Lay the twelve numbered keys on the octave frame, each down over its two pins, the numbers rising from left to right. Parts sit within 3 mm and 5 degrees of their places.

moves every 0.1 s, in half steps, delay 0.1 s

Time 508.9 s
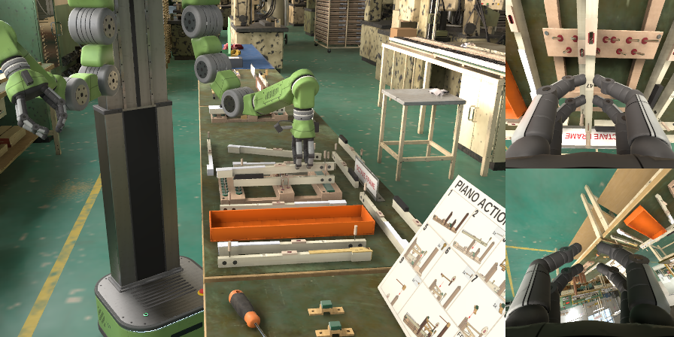C520 R380581543551582472574476563022t518481646i518519646m482519646r482481646e365576621 L541634631502600500490500599006t518511645i518489646m482489646r482510646e489595684

L499508502
L501508503
L499508502
L499508502
L498510504
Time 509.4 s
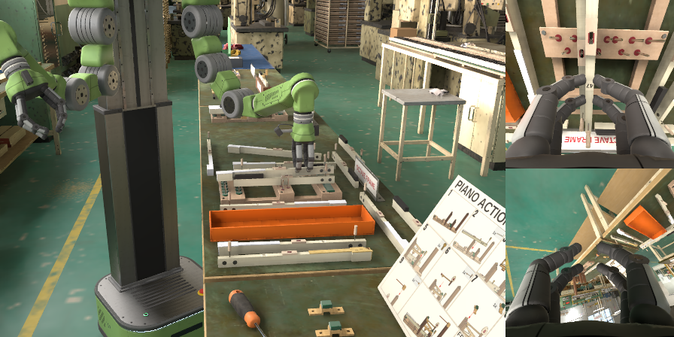C520 R380581543551582472574476563022t518481646i518519646m482519646r482481646e365576621 L541636630502600500490500599006t518511645i518489646m482489646r482510646e489596685

L500510504
L501510503
L499508502
hold
hold
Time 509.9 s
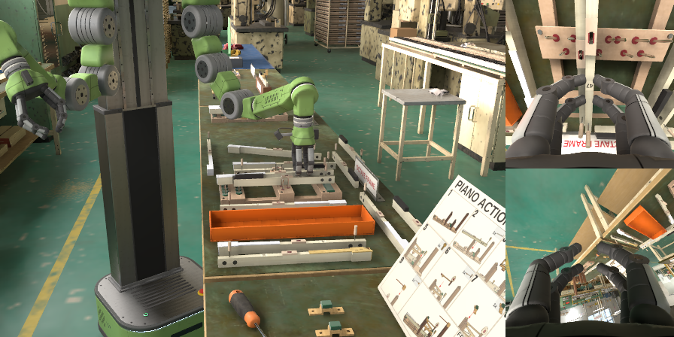C520 R380581543551582472574476563022t518481646i518519646m482519646r482481646e365576621 L541639631502600500490500599006t518511645i518489646m482489646r482510646e489597685

Lt500481490i500530483m500530483r500470483
Lt500493498i500511496m500511496r500489496
Lt500501500i500499500m500499500r500501500
Lt500501500
Lt500501499i500498500m500498500r500501499
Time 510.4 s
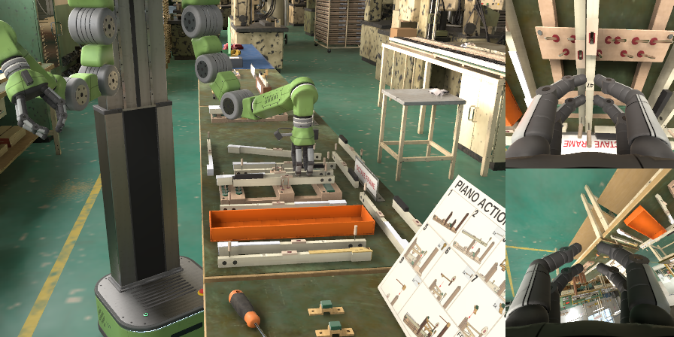C520 R380581543551582472574476563022t518481646i518519646m482519646r482481646e365576621 L541639631502600500490500599009t518513646i518488646m482487646r482513647e489597685

Lt500501499i500498500m500498500r500501499
Lt500504500i500495501m500495500r500505500
Lt500506500i500493501r500506500
Lt500504500i500492501
Lt500502500i500492501r500502500
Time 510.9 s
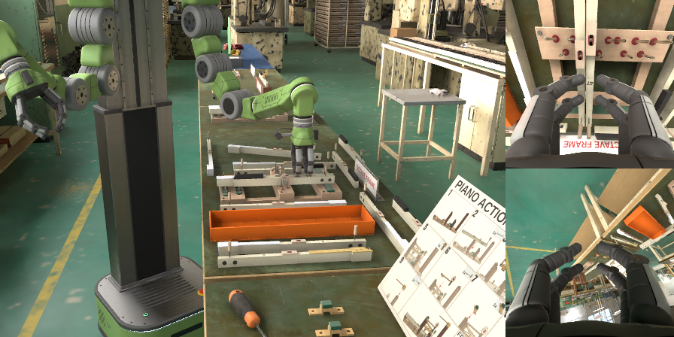C520 R380581543551582472574476563022t518481646i518519646m482519646r482481646e365576621 L541639631502600500490500599018t518518646i518485646m482483646r482518646e489598685

Li500493501
Lm500499500
hold
Lt500500501i500496502
hold
L501494503i500497502
L502466505500498500500
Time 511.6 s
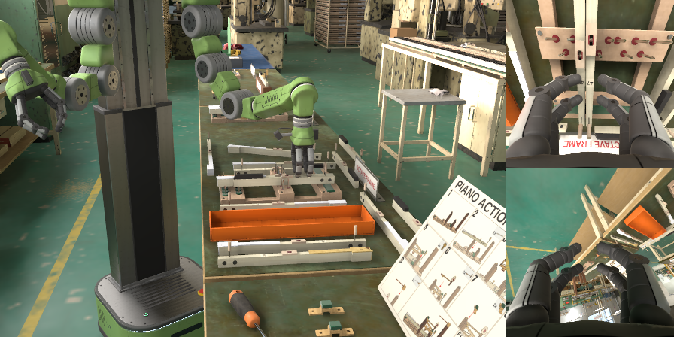C520 R380581543551582472574476563022t518481646i518519646m482519646r482481646e365576621 L541639631502600500490500599023t518519647i518480646m482481646r482519646e489597685

R501498503 L509434513500492500500i500501500
L525428539500474500500i500503499
L541442570500456500500
L553468590499444502500
L558488594499440502500
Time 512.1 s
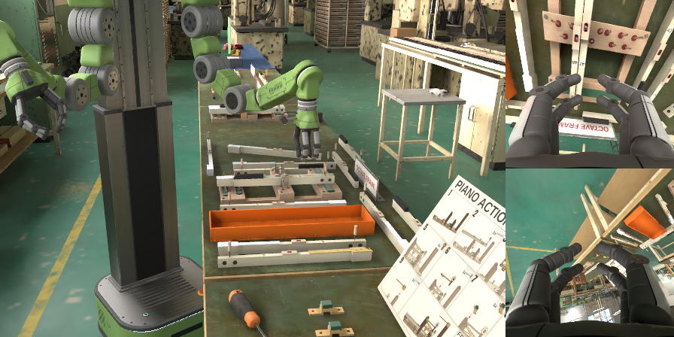C520 R380581543551582472574476563022t518481646i518519646m482519646r482481646e365576621 L545626638502600500472501596024t518519647i518479647m482481646r482519646e492592687

L557500596500438500500i500501500
L558500594500438500500t500499500
L558500594502438501500i500501500
L558498594502440501500i500501500
L555498595500440500500
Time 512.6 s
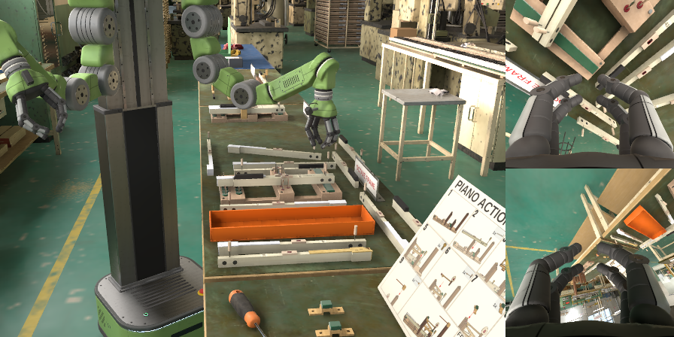C520 R381581543551582472574476563022t518481646i518519646m482519646r482481646e365576621 L561625663501600500425501566022t518518647i518481647m482481646r482519646e498591697

L555498595500440500500
L556498593500440500500
L556502593500440500500
L552524587501444498500
L543548574503452499500
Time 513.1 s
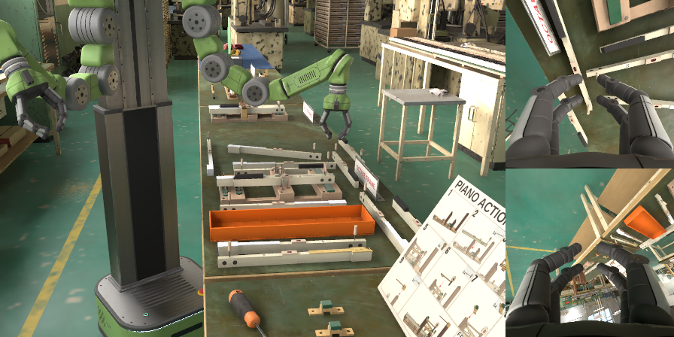C520 R381581543551582472574476563022t518481646i518519646m482519646r482481646e365576621 L576625688500600500401500516021t518518647i518481647m482481646r482519646e507590707

L526558547501470498500
L509556518501488498500
L498536504
hold
hold
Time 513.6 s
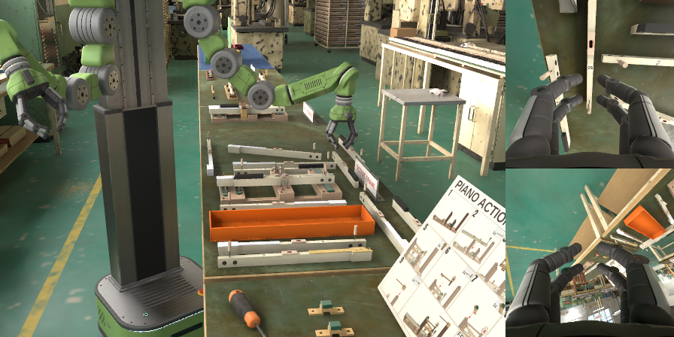C520 R381581544550582472574476563022t518481646i518519646m482519646r482481646e365576621 L583638699499600501400499491021t518518647i518481647m482481646r482519646e509595711

L498498499
L500502500e503510499
L500514500
L498528499
L498540499
